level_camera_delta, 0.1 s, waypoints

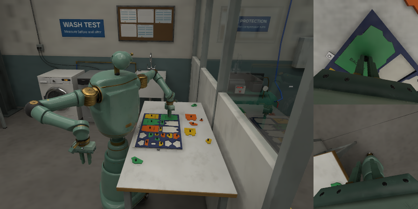R -380 703 854, 0 100 0, -100 0 10, 26. L 128 804 1642, 0 100 0, 45 0 -89, 11. Base. Camera 827, 0 39 92, 100 -1 0

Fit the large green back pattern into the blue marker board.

R501500500500500501500 L500501500500500500489 B500500499
